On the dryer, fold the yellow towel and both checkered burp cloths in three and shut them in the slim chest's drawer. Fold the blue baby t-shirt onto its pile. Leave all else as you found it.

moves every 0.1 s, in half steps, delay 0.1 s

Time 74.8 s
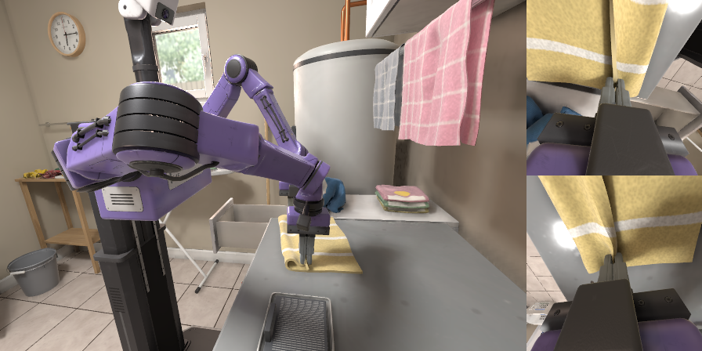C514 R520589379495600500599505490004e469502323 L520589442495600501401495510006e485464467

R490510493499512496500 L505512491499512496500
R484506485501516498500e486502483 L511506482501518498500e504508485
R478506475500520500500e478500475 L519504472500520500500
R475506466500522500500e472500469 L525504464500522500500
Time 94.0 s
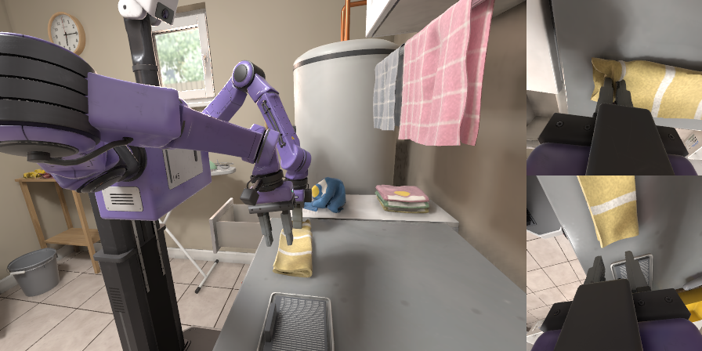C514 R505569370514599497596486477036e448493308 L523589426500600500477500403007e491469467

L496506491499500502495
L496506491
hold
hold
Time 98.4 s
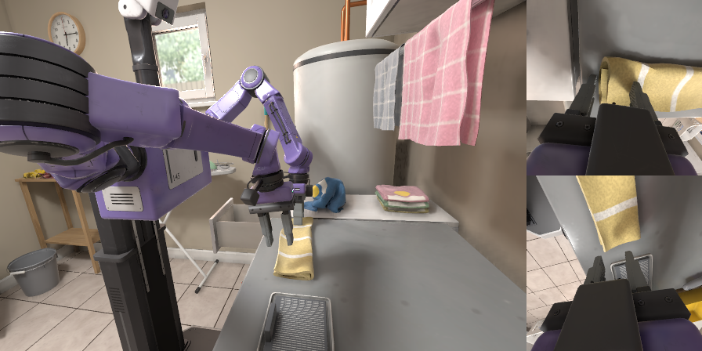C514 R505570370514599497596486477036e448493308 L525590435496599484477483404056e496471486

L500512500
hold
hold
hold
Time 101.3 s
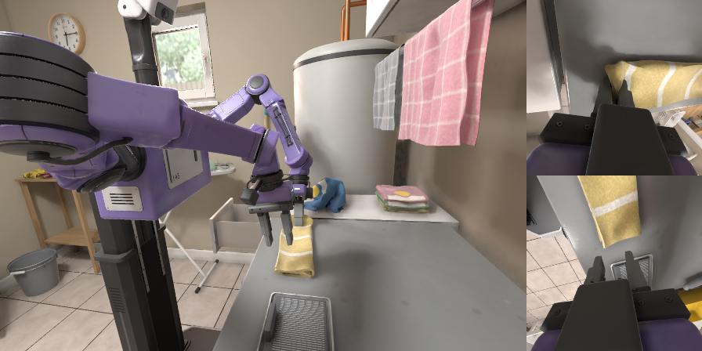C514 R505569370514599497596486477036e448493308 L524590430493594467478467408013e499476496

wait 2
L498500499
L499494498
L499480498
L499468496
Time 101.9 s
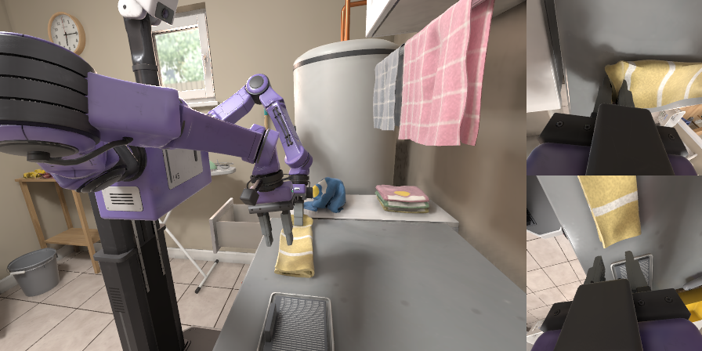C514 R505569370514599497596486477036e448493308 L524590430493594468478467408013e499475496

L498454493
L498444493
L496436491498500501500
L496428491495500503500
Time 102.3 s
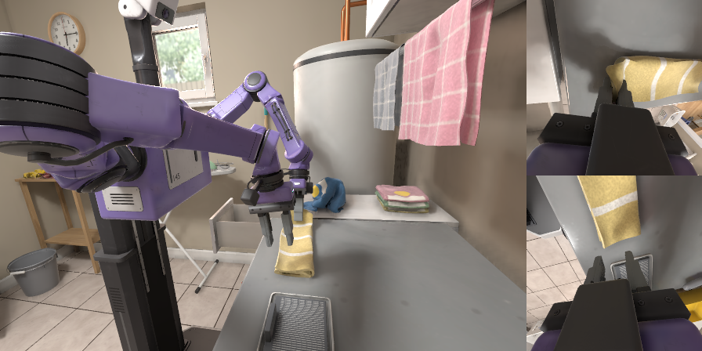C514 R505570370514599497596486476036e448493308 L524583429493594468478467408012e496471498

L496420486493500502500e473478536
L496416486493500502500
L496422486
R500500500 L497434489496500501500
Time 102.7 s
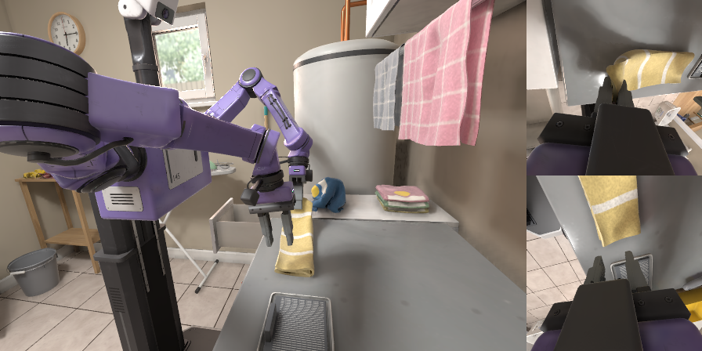C514 R505570370514599497596486477036e448493308 L523571427492593465478464409012e491468502

L498458493
L499476496
hold
hold
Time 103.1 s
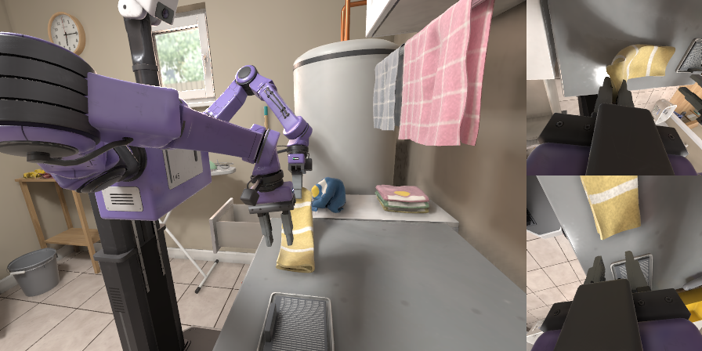C514 R505570370514599497596486476036e448493308 L523565426492593464478463410012e489466504

hold
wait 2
L498488491
L495472482502500501500
L492448471506500500500
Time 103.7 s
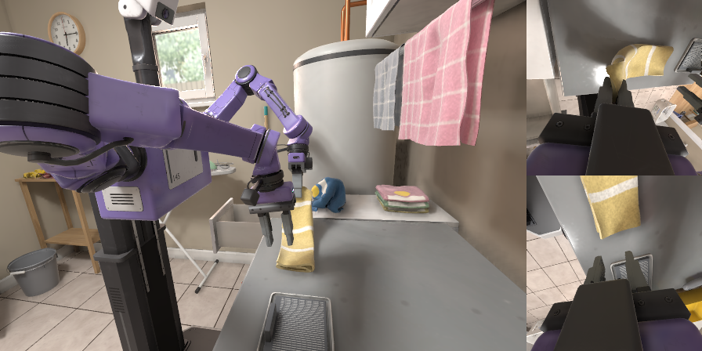C514 R506570370514599497596486477036e448493308 L523563425492593464478463410012e489466503

L490430464509500498500
L488416463511500497500
L489410468511500497500
L491408474511500497500
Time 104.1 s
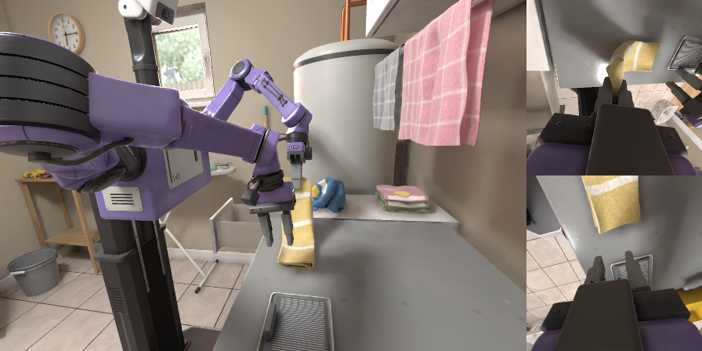C514 R505570370514599497596486477036e448493308 L522552420493595468478467408012e484460499

L490408483511502497500
L492406491511506499500e468478495
L492404498509512498500
L489398509506520500500
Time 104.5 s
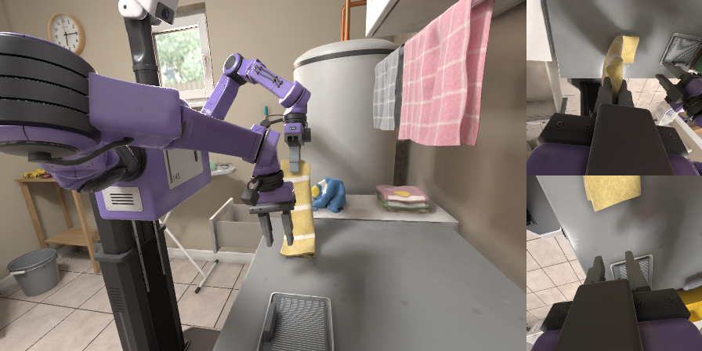C514 R505570370514599497596486477036e448493308 L520536418493596474475473407012e479456497

L486392519504528499500
L481396528502534501500
L480410534500538500500
L479438538499540502500
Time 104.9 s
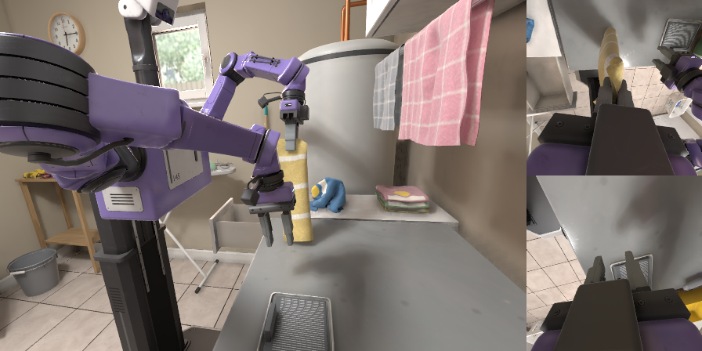C514 R505570370514599497596486477036e448493308 L518523421490596476462474411012e475455502

L480464542499540504500
L480484548498542506500
L479494552496542507500
L479498558496542507500
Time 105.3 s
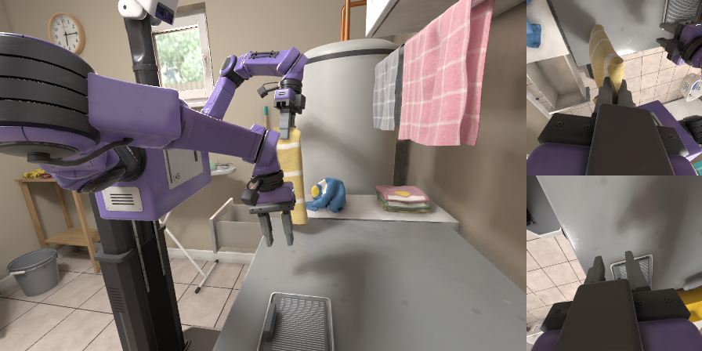C514 R505570370514599497596486477036e448493308 L515518428483596477445472421012e475457508

L479500565495542509500e512530558
L477502571495542509500e510532559
L478502575495542509500e508534559
L479504579496544507500e502534559
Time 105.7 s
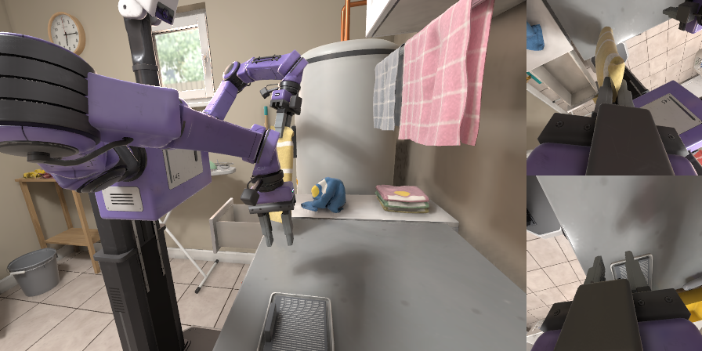C514 R505570370514599497596486477036e448493308 L512518438474594479431467435012e476461517

L479504581498544508500
L476504583498544508500e498538558
L475504585497542510500e503548561
L475504585495542509500e501552563
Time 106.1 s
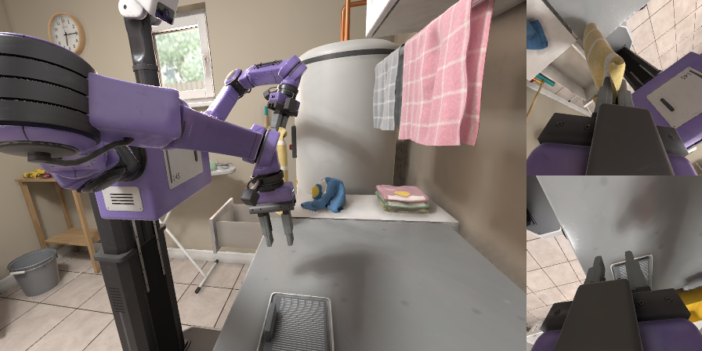C514 R505570370514599497596486477036e448493308 L508519450467593483420463452011e476467526

L475504586495542509500e497550560
L473506586496544507500e495550555
L470506583496544507500e493552552
L467506578498544508500e490548547
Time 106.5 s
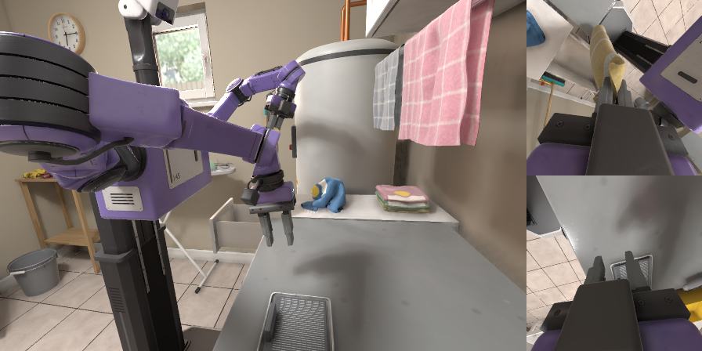C514 R505570370514599497596486477036e448493308 L504520462460591488414458471011e475475535

L468506576497542510500
L465506571497542510500
L462508568497542510500
L454516566499540510500
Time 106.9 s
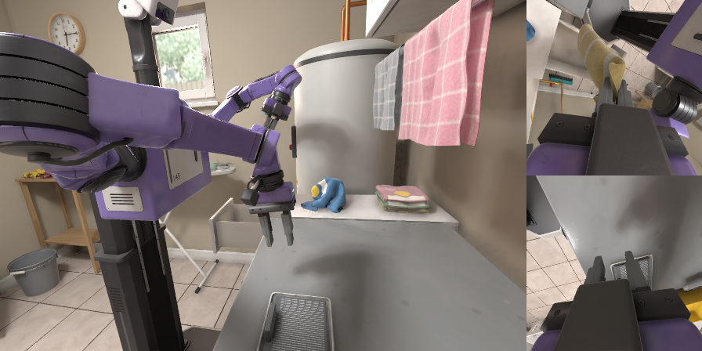C514 R505570370514599497596486477036e448493308 L499521473454589496412454491011e473481541

L448528564500536513500
L442542564500532515500
L438556563502530515500
L437566559501530517500
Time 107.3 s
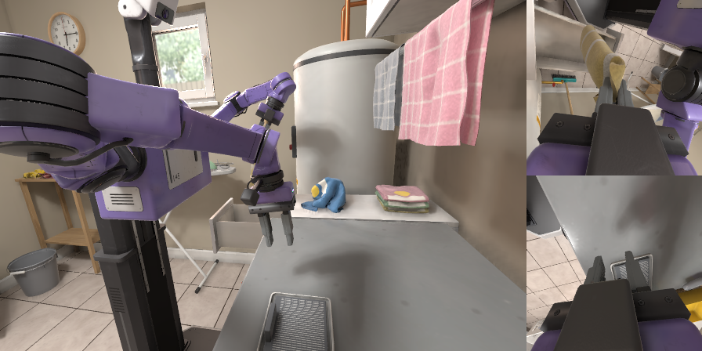C514 R505570370514599497596486477036e448493308 L491526483449586504414449506011e469487547

L437572551502528515500
L443570540502526515500
L448568529502520513500e491560522
L455562518502514513500e496560520
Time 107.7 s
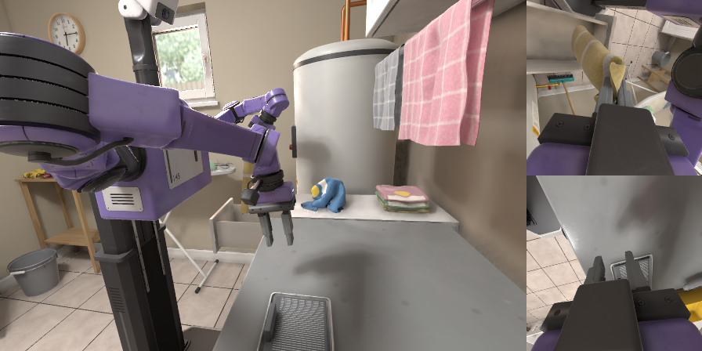C514 R505570370514599497596486477036e448493308 L481537490443581512421442517011e466497552

L459560513503508511500e500564515
L464558510503504511500e498562514
L466558509503502511500e497558512
L471558508503500511500
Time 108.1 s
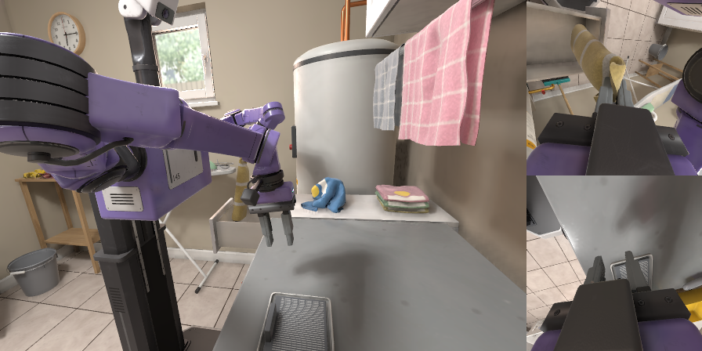C514 R505570370514599497596486477036e448493308 L476545492439578515424437518011e466506555

L476556505502500509500
L482548503502500509500
L489538503
L493524502
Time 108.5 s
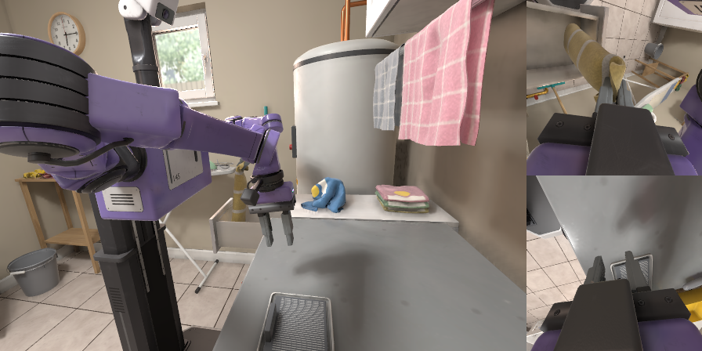C514 R505570370514599497596486477036e448493308 L473553492436575515427434518011e465511555

hold
hold
hold
hold
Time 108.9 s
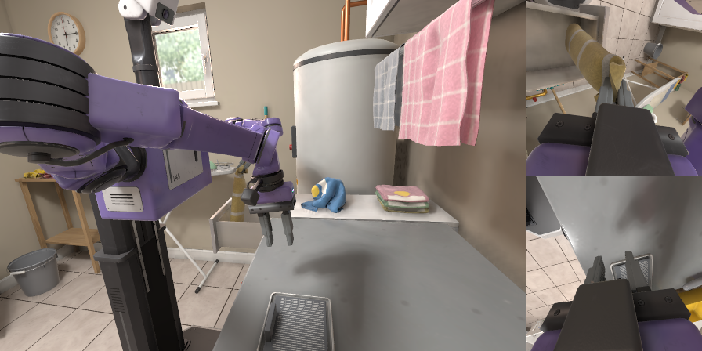C514 R505570370514599497596486477036e448493308 L473555492435575515427434518011e465512556

hold
L500500500501500502500
hold
hold
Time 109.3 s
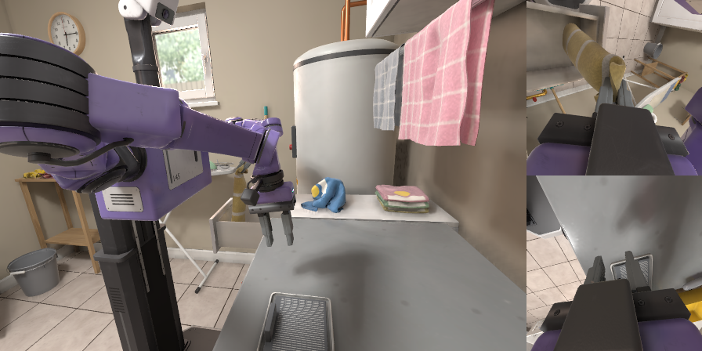C514 R505570370514599497596486477036e448493308 L473555492435574516428433517011e465512556

hold
hold
hold
hold
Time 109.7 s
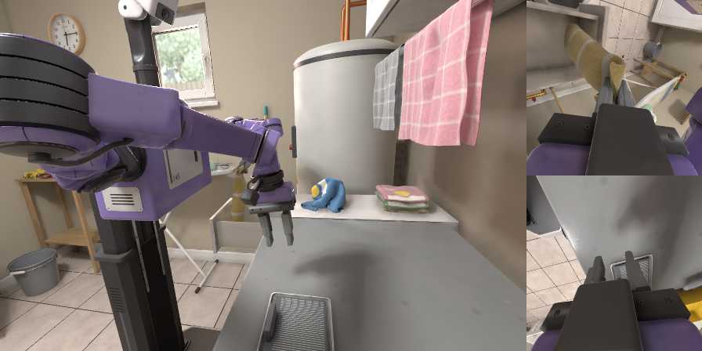C514 R505570370514599497596486477036e448493308 L473555492435574516428433517011e465512555

hold
hold
hold
hold
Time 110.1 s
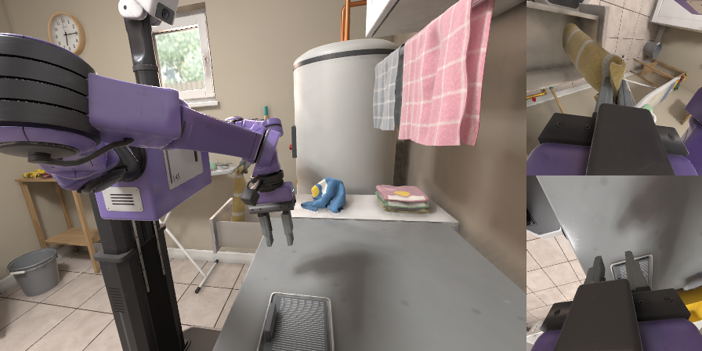C514 R505570370514599497596486477036e448493308 L473555492435574516428433517011e465512555

hold
hold
L491508502
L484516504
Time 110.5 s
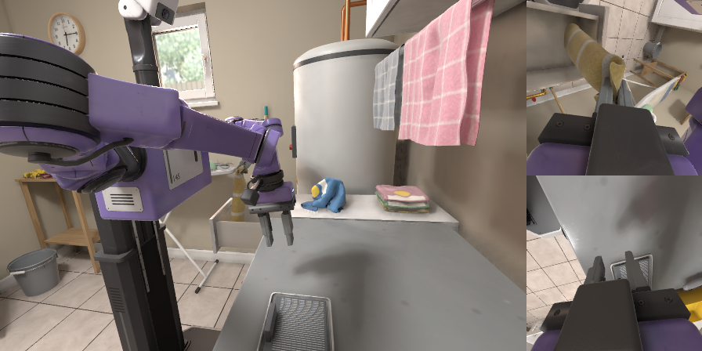C514 R505570370514599497596486477036e448493308 L473555492435574516428433517011e465512555

L474532505
L471544508
L473552507e474550509
L482558505499500498500e479536507
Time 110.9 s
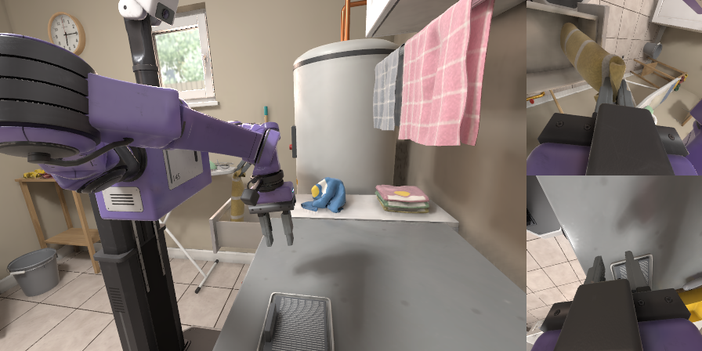C514 R505570370514599497596486477036e448493308 L469560493435574516428433517011e462519557

L496560501498502493500
L507564498496502491500
L518564495497500489500
L527564493498500487500
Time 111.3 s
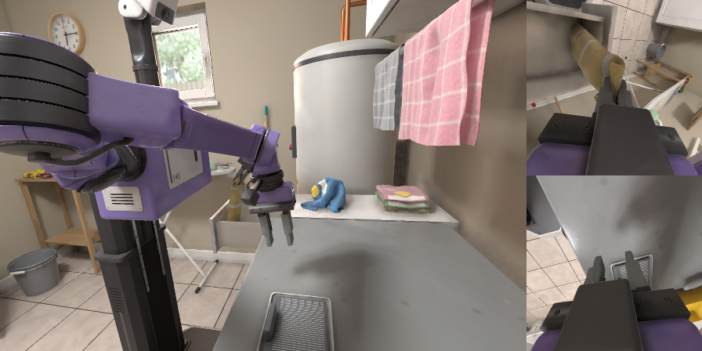C514 R505570370514599497596486476036e448493308 L469570493437576515426435518011e461521557

L534564491496500486500
L536564490496500484500
L541564489495500482500
L541562489494500477500
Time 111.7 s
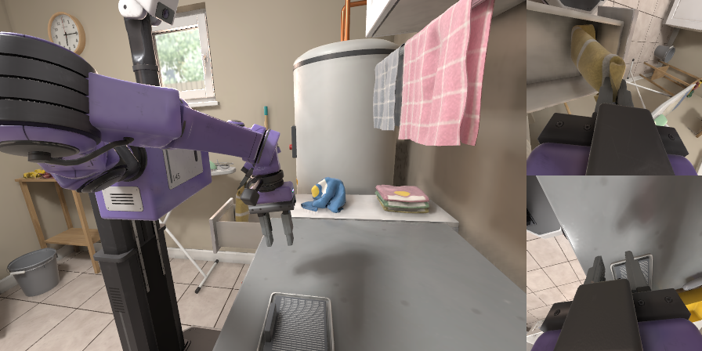C514 R505570370514599497596486477036e448493308 L474580492443581514421441519011e466514555

L545558488493500475500
L547556489491500472500
L550554487491500472500
L552554486492500471500
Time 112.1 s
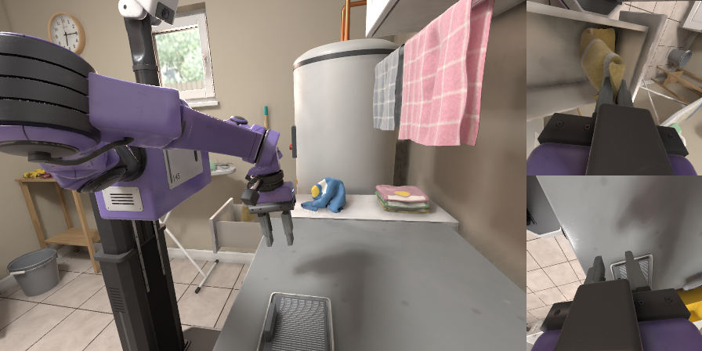C514 R505570370514599497596486477036e448493308 L480588491452587512415451521011e469512554

L552554486492500471500
L552554486492500469500
L552554486491500466500
L552554486490500464500
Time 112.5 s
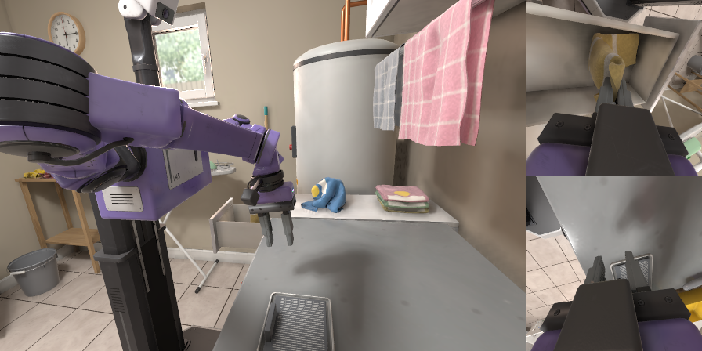C514 R505570370514599497596486477036e448493308 L488596489465593509409464522011e472511553

L552554486490500462500
L550552487490500462500
L545544488491500466500
L536534490491498472500
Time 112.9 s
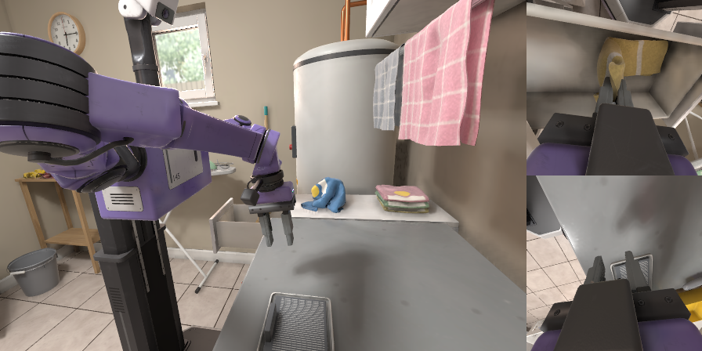C514 R505570370514599497596486477036e448493308 L496605487485599504404484524010e472512552

L525522493495498482500
hold
hold
hold
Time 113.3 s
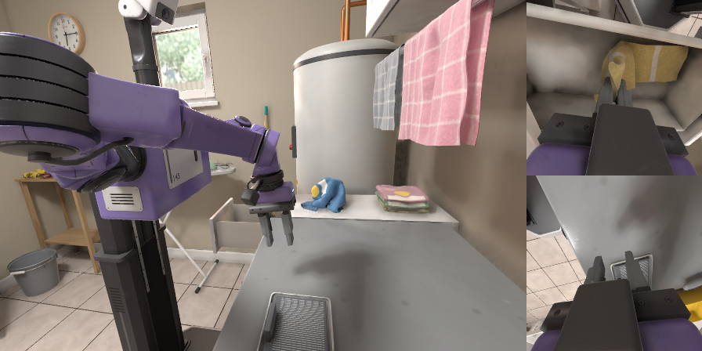C514 R505570370514599497596486477036e448493308 L498607486490599502403490524010e473513552

L500500500499500498500
hold
hold
hold
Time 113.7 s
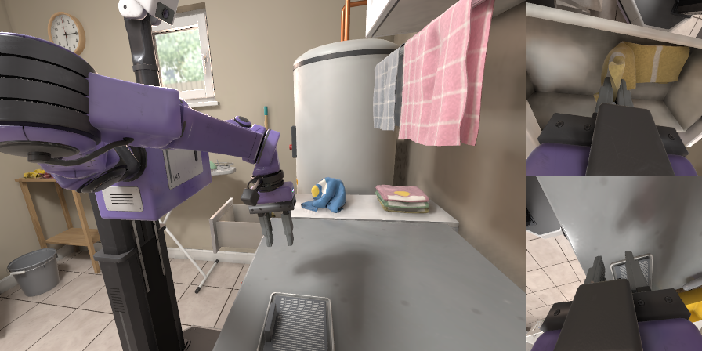C514 R505570370514599497596486477036e448493308 L498607486491600502403491524010e472513553

L507504498500500494500
L514510496497500489500
L523520492495500480500
L532528491495500476500
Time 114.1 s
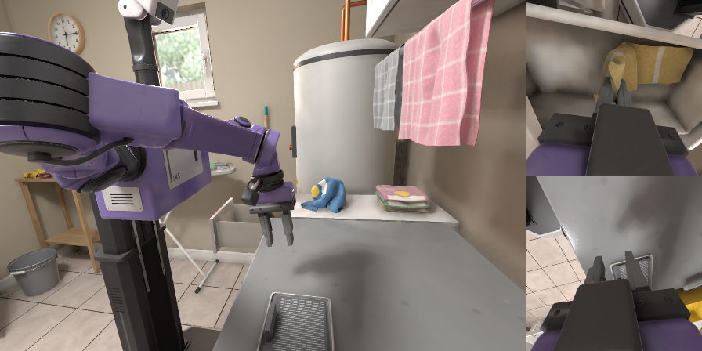C514 R505570370514599497596486477036e448493308 L500609486496600501403496524010e472514553

L534534489494500471500
L539536488492500469500
L537536488491500468500
L537536488491500466500
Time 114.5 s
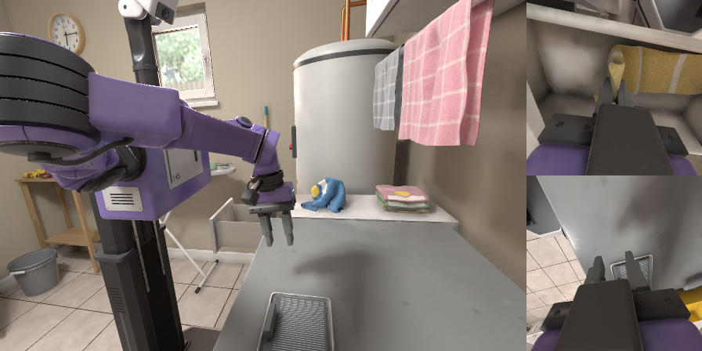C514 R505570370514599497596486477036e448493308 L505614484509600498403509524010e474514551

L536536490492500464500
L536536490490500464500
L537536488490500462500
L535534487490500462500
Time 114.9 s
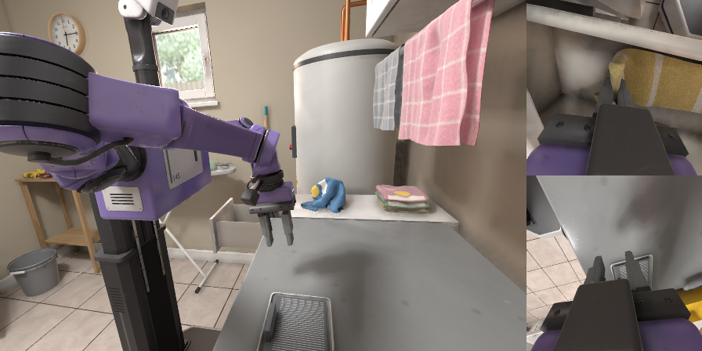C514 R505570370514599497596486477036e448493308 L511620483529596494407529523010e477516550

L528530489491500466500
L521524492491500472500
L514514494
hold
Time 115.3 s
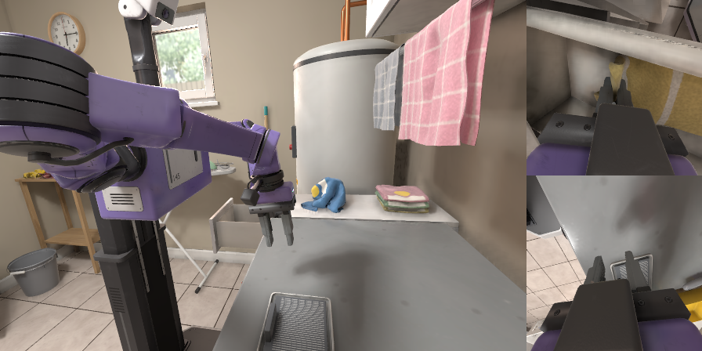C514 R505570370514599497596486477036e448493308 L514623481540591491412541521010e479518549

hold
hold
L500500500
hold
L500500500501500498508
